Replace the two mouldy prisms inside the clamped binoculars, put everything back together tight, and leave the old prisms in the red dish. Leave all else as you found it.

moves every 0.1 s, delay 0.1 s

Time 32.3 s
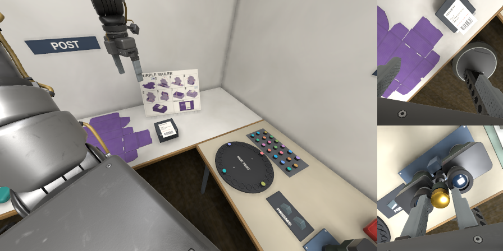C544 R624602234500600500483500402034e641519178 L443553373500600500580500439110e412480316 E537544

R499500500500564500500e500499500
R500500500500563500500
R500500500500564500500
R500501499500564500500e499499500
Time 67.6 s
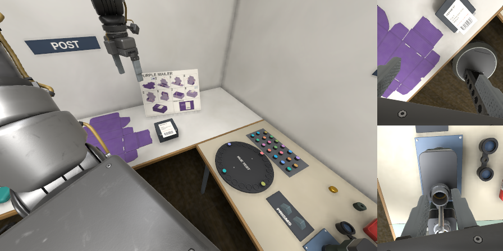C544 R621611242500600500593500537033e643521189 L443553373500600500580500439110e412480316 E537544

R499499499500564500500
R500500500500561500500
R500504500500554500500e501501501
R500505500500538501467e500500501
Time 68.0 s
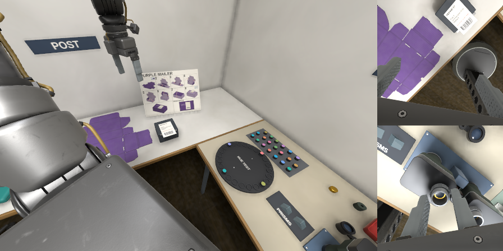C544 R621611242500600500590500456033e643521190 L443553373500600500580500439110e412480317 E537544

R500503500500520500500e500500501
R500500500500506500500
hold
R500499499500487500500
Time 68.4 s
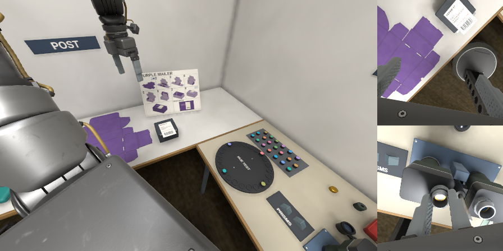C544 R621611242500600500580501441024e643521189 L443553373500600500580500439110e412480316 E537544

R500499499500464500500
R500499499500445500500e500499500
R501499500500438500500
R501499500500437500500
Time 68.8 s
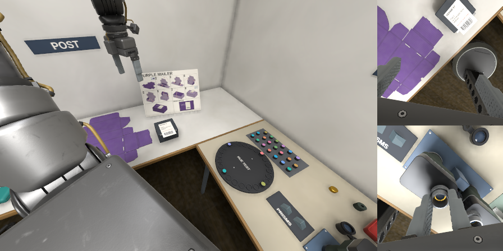C544 R621612242500600500600500501024e644522190 L443553373500600500580500439110e412480316 E537544

R501499500501438500500e500501498
R501499499501438500500
R501499499501438500500
R501499499500438499500e500498500
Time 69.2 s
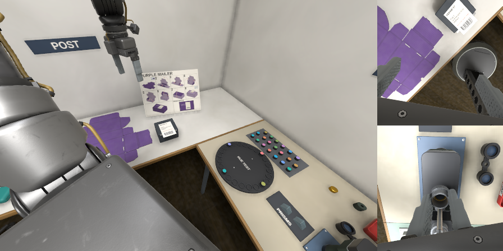C544 R621611242499600500564500577024e644522189 L443553373500600500580500439110e412480316 E537544

R501499499501437499500
R501499500501437499500
R501499500501438499500e499499500
R501499500501437500500
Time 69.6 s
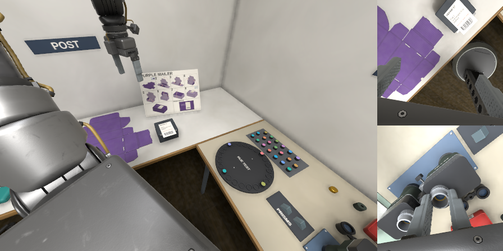C544 R620611242499600500482500598024e644522190 L443553373500600500580500439110e412480316 E537544

R501499500501438500500
R501499500501438500500e500500498
R501499500501437500500
R501499500501438500500
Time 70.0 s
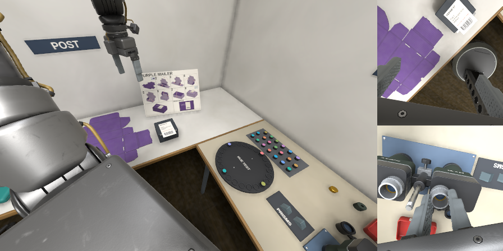C544 R621611242500600500413500549024e644522190 L443553373500600500580500439110e412480316 E537544

R501499500501438500500e500500498
R501499500501438500500
R501499500501438500500
R501499500501437500500e500500498
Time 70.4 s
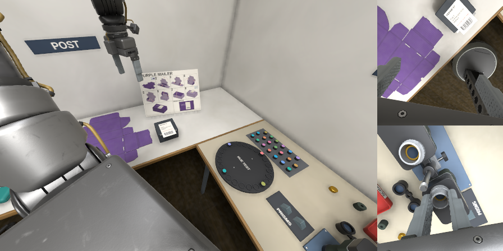C544 R621611242500600500406500465024e644523190 L443553373500600500580500439110e412480316 E537544

R501499500501437500500
R501499500501438500500
R501499500500437500500e500500499
R500499500500450500500
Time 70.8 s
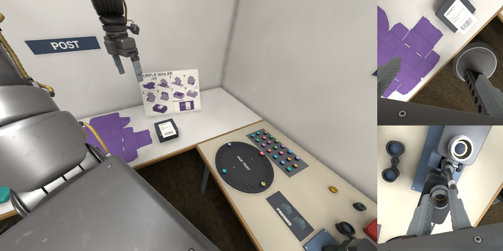C544 R621611242500600500467500406024e644523189 L443553373500600500580500439110e412480316 E537544

R500499500500474500500
hold
hold
hold
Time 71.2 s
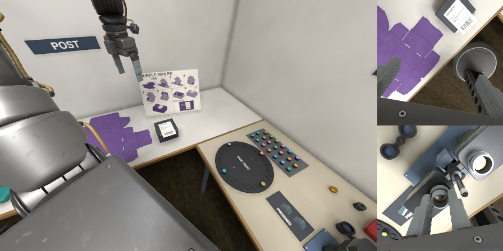C544 R620611242500600500489500401024e644523190 L443553373500600500580500439110e412480316 E537544

R501499500500500500510
R501499500500500500509
hold
hold
R499498499500514500500
